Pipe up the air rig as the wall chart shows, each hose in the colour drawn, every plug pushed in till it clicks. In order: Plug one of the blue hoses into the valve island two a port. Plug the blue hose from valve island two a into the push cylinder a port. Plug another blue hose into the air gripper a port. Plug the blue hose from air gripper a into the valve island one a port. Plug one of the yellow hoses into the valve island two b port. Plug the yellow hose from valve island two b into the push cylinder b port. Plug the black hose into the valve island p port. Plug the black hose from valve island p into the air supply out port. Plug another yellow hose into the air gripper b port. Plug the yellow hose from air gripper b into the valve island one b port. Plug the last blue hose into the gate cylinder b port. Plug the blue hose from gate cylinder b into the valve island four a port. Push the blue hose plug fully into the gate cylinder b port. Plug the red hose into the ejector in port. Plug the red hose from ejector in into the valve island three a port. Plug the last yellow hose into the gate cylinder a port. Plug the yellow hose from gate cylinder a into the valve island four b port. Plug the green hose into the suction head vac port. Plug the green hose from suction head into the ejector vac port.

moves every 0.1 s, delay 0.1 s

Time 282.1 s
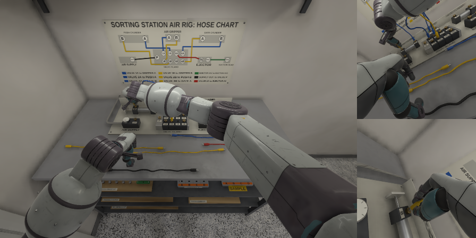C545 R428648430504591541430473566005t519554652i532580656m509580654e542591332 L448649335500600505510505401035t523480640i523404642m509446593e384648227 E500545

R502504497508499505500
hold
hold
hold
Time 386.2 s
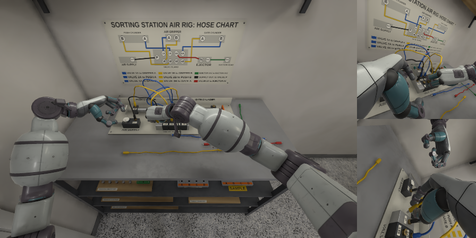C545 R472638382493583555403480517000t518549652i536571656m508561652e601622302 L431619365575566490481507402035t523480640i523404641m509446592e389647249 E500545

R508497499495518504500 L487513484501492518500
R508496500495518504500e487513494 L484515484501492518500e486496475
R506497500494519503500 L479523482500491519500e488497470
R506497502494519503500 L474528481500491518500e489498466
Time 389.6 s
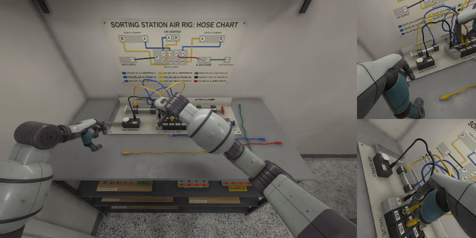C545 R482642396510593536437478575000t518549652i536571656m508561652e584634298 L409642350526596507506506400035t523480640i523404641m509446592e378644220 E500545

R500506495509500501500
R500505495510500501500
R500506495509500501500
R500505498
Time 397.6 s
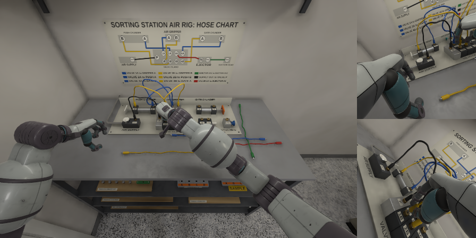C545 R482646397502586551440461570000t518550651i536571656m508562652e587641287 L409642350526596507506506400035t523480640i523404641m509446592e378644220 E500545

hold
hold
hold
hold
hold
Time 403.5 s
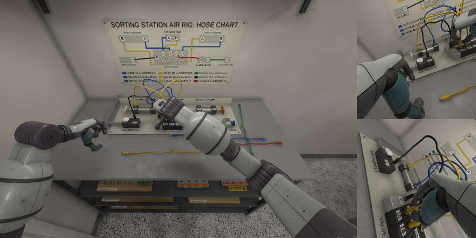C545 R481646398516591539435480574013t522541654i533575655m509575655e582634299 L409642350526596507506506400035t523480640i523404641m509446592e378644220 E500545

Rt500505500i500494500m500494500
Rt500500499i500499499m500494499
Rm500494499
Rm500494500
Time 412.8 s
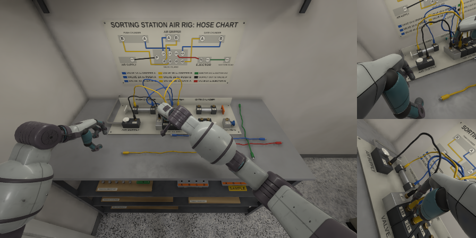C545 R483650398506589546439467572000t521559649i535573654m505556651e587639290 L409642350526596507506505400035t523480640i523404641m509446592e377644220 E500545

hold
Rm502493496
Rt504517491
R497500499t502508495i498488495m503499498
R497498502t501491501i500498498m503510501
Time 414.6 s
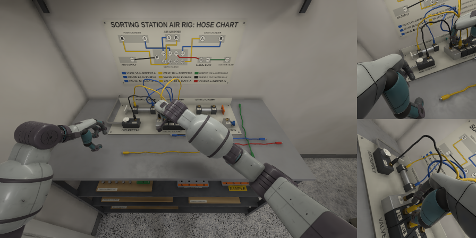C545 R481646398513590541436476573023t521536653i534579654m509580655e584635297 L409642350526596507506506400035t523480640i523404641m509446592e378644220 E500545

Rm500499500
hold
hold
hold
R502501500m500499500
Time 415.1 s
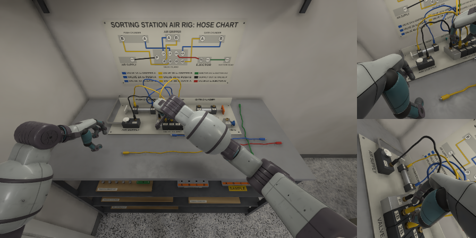C545 R481644398516591539435480573021t521537653i534578654m509578655e582633299 L409642350526596507506506400035t523480640i523404641m509446592e378644220 E500545

R503502499t500504500i500496500m500495500
Rt500505500
R501501499i500495500m500494500
Rt500504500i500495500m500494500
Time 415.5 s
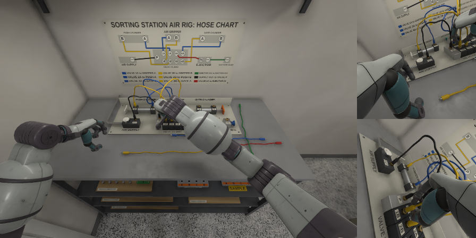C545 R482645398516591539435480573014t521541653i534575655m509574655e583633299 L409642350526596507506506400035t523480640i523404641m509446592e378644220 E500545

Rt500504500i500495500m500494500
Rt500504500i500501500m500494500
Rt500504500m500494500
Rt500499500m500494500
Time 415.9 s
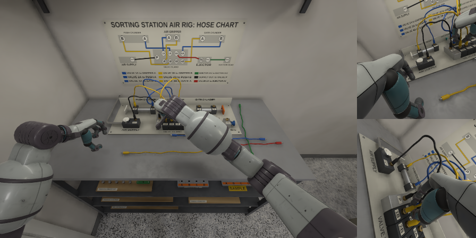C545 R482645398516591539435480573005t521544653i534573655m509567655e583633299 L409642350526596507506506400035t523480640i523404641m509446592e378644220 E500545

Rt500500499i500499500m500497500
Rt501509497i499493498m499496497
Rt502518494i498489497m499494495
Rt503525491i497486495m499491494
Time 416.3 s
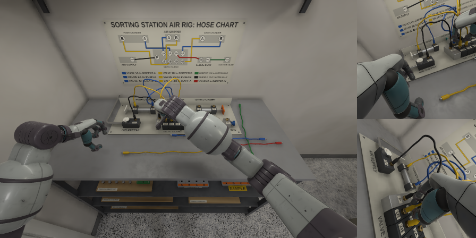C545 R482645398516591539435480573000t521547652i534573655m509561653e583633299 L409642350526596507506506400035t523480640i523404641m509446592e378644220 E500545

hold
Rt503522491m499492496
Rt503523491i498485495
hold
Rt504524490m499491495
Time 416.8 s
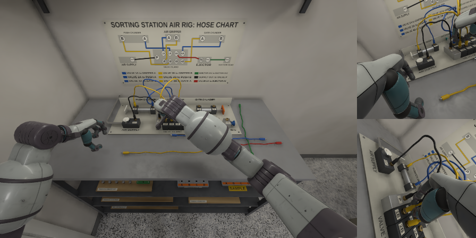C545 R482645398516591539435480573000t521550652i534573655m509560652e583633299 L409642350526596507506506400035t523480640i523404641m509446592e378644220 E500545

Rt504524490i496484494m499490495
Rt504525490
Rt504527488i496482493m498489494
hold
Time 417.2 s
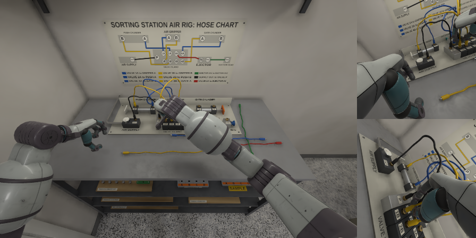C545 R482645398516591539435480573000t522551652i534573655m510560653e583633299 L409642350526596507506506400035t523480640i523404641m509446592e378644220 E500545

Rt503528488
hold
Rt503529487i496481493m496488493
R502502500501500503500t504530486m496487493
R503503499502500505500
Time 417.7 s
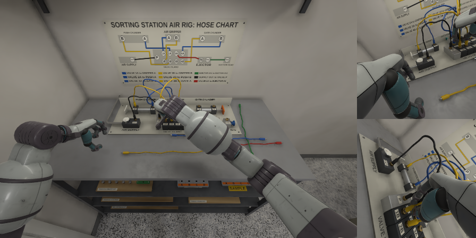C545 R482645398516591539435480573000t522551652i535573655m511560653e583633299 L409642350526596507506506400035t523480640i523404641m509446592e378644220 E500545

R503506499501500505500i495481493
R502509499500500503500
R501511500
R501513500499500501500i495480492
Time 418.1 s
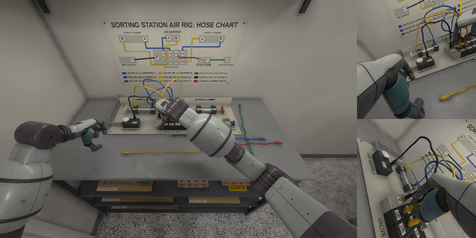C545 R482645398510591541437474573000t522551652i535573655m511560653e585635296 L409642350526596507506506400035t523480640i523404641m509446592e377644220 E500545

hold
hold
hold
hold
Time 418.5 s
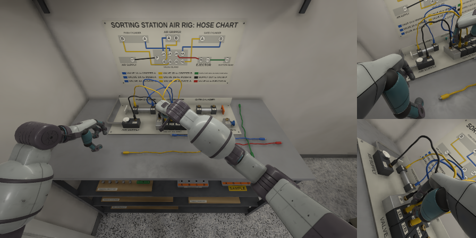C545 R482646398508591540437473573000t522551652i534574656m510560653e585636295 L409642350526596507506505400035t523480640i523404641m509446592e378644220 E500545

R501503502 Lt501498497i501502497
R501500502t502520492i498486495m497494496 Lt501495493i502505494
R501499502t500500499i499497498m499508500 Lt501492494i502508495
R501500501t500487501i500506499m500517502 Lt500490496i501509497
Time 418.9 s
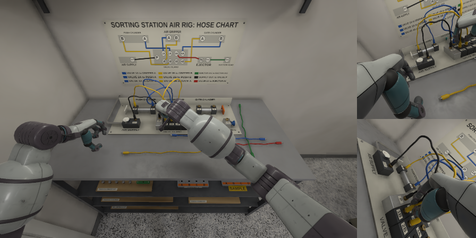C545 R482646397509591540437474573000t522551652i535573655m509560653e586636295 L409642349526596507506505400029t524476635i525408637m509446592e378644220 E500545

Rt500484501i500507499m501516501 Lt500491499i501510499
Rt500484501i499507499m500518501 Li500506500
Rt500493500i499503500m499513500 Li501505500
Rt500499500m499510500 Lt501500500i500503500
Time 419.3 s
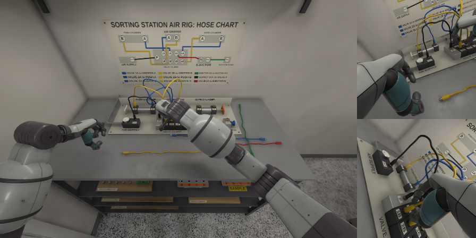C545 R483646398509591540437474573025t522535653i534580654m509580654e586636295 L409642350526596507506506400014t524467633i526418635m509446592e378644220 E500545

Ri500499501m499505501 Lt501500500
R500499500500499500500m500501500 Lt500498500
R499491499500495500500m500499501 Lt499500500
R497482498500490500500m500498500 Lt500497499i501504499m500500499
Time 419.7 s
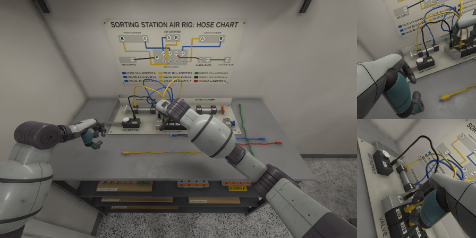C545 R483646398509591540436474572027t522535653i533580655m509586654e586636295 L409642350526596507506506400012t524466633i526420635m509446592e378644220 E500545

R495477496500485501500m500497501 Lt500499500i500501500m500500501
R492477492500482501500m500497500 Lt500499500i500501500
R490481489499481500500m500496500 Lt500498500i500498500
R488485486499481500500 Li500499500
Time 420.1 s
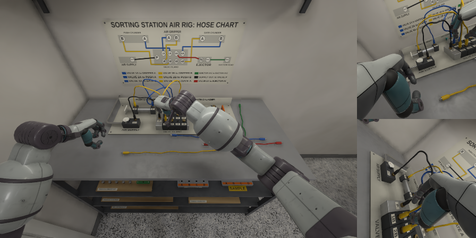C545 R480636395500591542422474557025t522536653i533580655m509583655e592629299 L409642350526596507506506400010t524464633i526422635m509446593e378644220 E500545

R487489484499480501500 Lt500499500
R488491480499481501500
R494489469499487500500e516488503
R502488458498492498500e518492496
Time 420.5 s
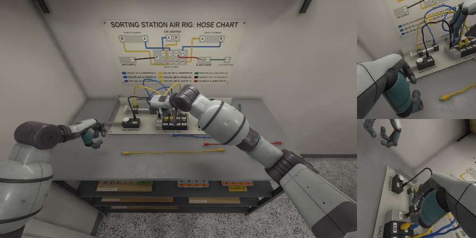C545 R475632388490591540410474535024t522536653i533580655m509581655e597623303 L409642350526596507506506400009t524463633i526421635m509446593e378644220 E500545

R515485455498493494500e525489495
R528484460499492491500e532481496
R541489470498492492500
R549494480498494494500 L503500501
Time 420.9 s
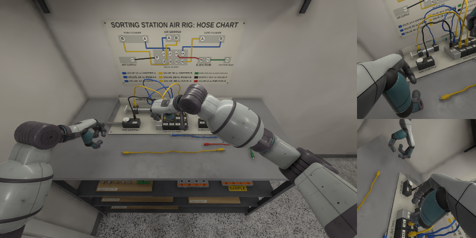C545 R483626371494592539405483526024t522536653i533580655m509581655e607618302 L409642350526596507506506400009t524463633i526421635m509446593e378644220 E500545

R555497488498496496500 L515500504500500502500
R556499491 L530500506500500503500
R556499492499498498500 L542500509500500504500
R556500492499498498500 L548501510499500505500
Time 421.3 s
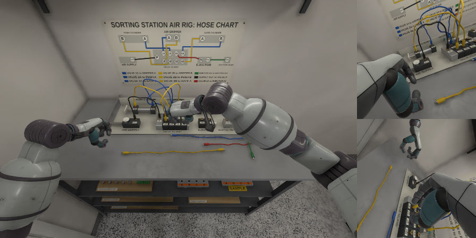C545 R505624366496592538403487521024t522536653i533580655m509581655e626610293 L417642351523597507506506400009t524463633i526421635m509446593e379645223 E500545

R556498493499498498500 L552500511499500506500
R556499493498498498500 L553500511500499506500
R555499493499498498500 L554501511500499505500e531513534
R555499492499499498500 L555501511500500505500
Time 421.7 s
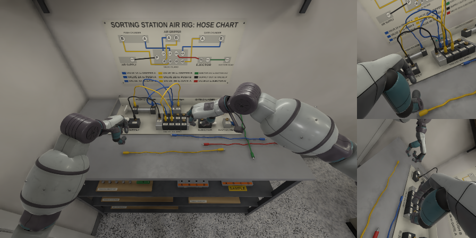C545 R527624363498593537402490518024t522536653i533580655m509581655e644601280 L437642356515599506506506400009t524463633i526421635m509446593e387649236 E500545

R556499492499499498500 L555500511500500505500
R556499492499498497500 L554500511500500506500
R555499493 L554501511499500505500
R554499493499498498500 L553502512499500504500
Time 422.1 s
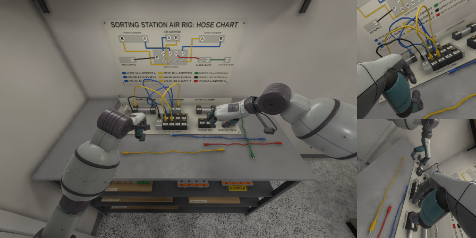C545 R550623359500593537401493516024t522536653i533580655m509581655e658589265 L460642361508599506506506400009t524463633i526421635m509446593e401653250 E500545

R555499493499498498500 L553503512500500503500
R555499493500498498500 L553504512
R555499492500498498500 L554505511500500502500
R555498492499498498500 L553505511
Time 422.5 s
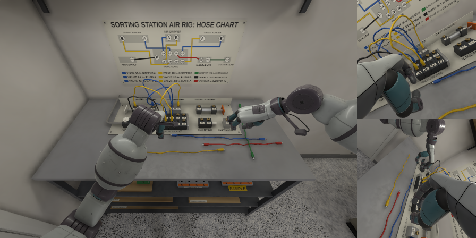C545 R573623357501593537401496513024t522536653i533580655m509581655e667575249 L481644366504600505506505400009t524463633i526421635m509446593e416655262 E500545

R555499492499499498500 L553504512e526494527
R555499493499499498500 L553505512501501501500e508484537
R554499493500498498500 L552505512e505479541
R553499493499498498500 L550506511500500501500e509478539
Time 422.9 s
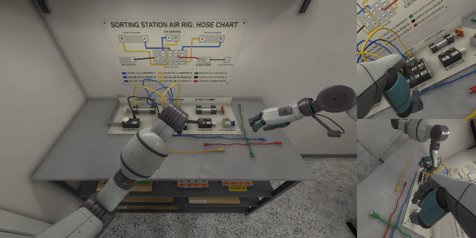C545 R596622353503593537401498511024t522536653i533580655m509581655e672560237 L503646371501600506505506400009t524463633i526421635m509446593e427652275 E500545

R550499493499499498500 L547505510e519483531
R546499493499499498500 L542504509500500501500e526490520
R539500494500499498500 L535504507e527496511
R532499495500499498500 L527502506e522497508
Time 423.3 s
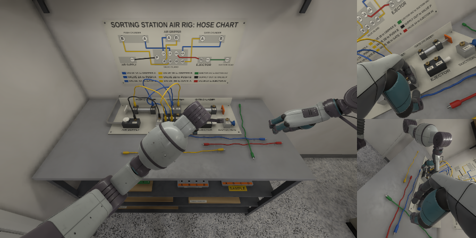C545 R616622351504593536400501509024t522536653i533580655m509581655e674547229 L522648375499600505506505400009t524463633i526421635m509446593e435645288 E500545

R518499497 L514501503
R506500499 L505501501
hold
L499500500
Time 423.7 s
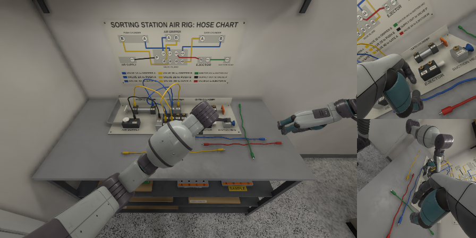C545 R623622350505593537400502508024t522536653i533580655m509580655e674543227 L528648376500600505506505400009t524463633i526421635m509446593e441644290 E500545

hold
hold
L510504500
L520508499500501500500
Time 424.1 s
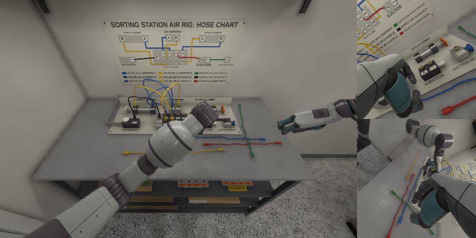C545 R623622350505593537400502508024t522536653i533580655m509580655e674543227 L528648376500600506506506400009t524463633i526421635m509446593e441644290 E500545

L529511498
L532512498500501500500
L533515498
L531518498500501500500e519499500
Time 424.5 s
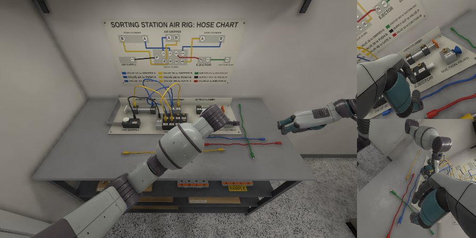C545 R623622350505593536400502508024t522536653i533580655m509581655e674543227 L539653376500600505504505400009t524463633i526421635m509446593e449645290 E500545

L522524499
L512528500
L505529499
L502524500
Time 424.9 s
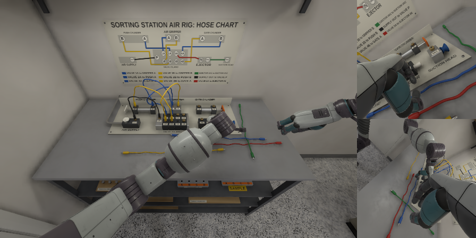C545 R623622350505593536400502508024t522536653i533580655m509581655e674543227 L547664375499600505504505400009t524463633i526421635m509446593e455645289 E500545

R500499500 L500519500
L499515499
L500508499
hold
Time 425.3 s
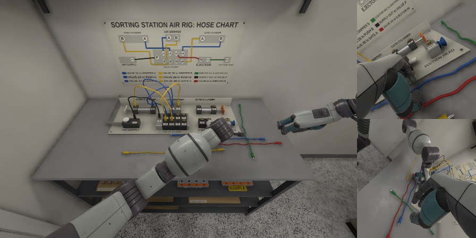C545 R623622350505593537400502508024t522536653i533580655m509581655e674543227 L548670376500600506504506400009t524463633i526421634m509446593e454647286 E500545

hold
Li500500502
L500501501500500500500
hold
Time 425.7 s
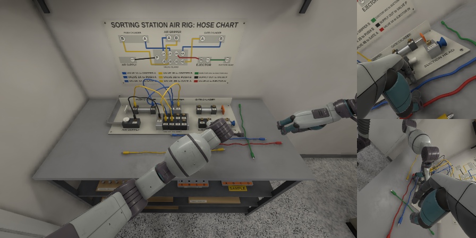C545 R623622350505593536400502508024t522536653i533580655m509580655e674543227 L548670376500600506504506400009t524463633i526421634m509446593e454647286 E500545

hold
L501501500i499498502
L500500500500500500500
hold
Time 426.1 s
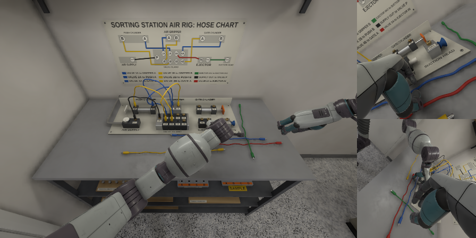C545 R623622350505593536400502508024t522536653i533580655m509581655e674543227 L548670376500600506504506400009t524463633i526422635m509446593e454647286 E500545

L500501501
hold
L500500500
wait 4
Lt500503500i499495500
Lt500506500i499491499
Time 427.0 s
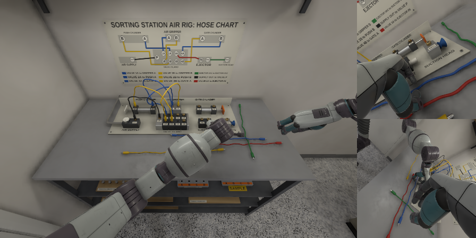C545 R623622350505593537400502508024t522536653i533580655m509580655e674543227 L548669376501600507504507400009t524463633i526421636m509446593e454648285 E500545

Lt500509501i498487499
Lt500510501i498485499
Li498488499
Lt500504499i499490499
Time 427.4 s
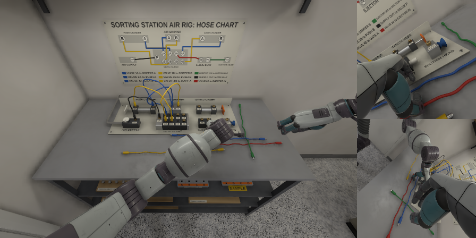C545 R623622350505593537400502508024t522536653i533580655m509581655e674543227 L548669375501600507504507400023t524471634i525410635m509446593e454648285 E500545

Lt500501499
Li499495500
Li499496501
Li499497501
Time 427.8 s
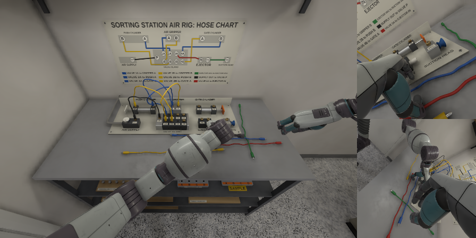C545 R623622350505593537400502508024t522536653i533580655m509580655e674543227 L548669375501600508504508400029t524475633i524406634m509446593e454648285 E500545

hold
Li499498501
hold
Li499499500
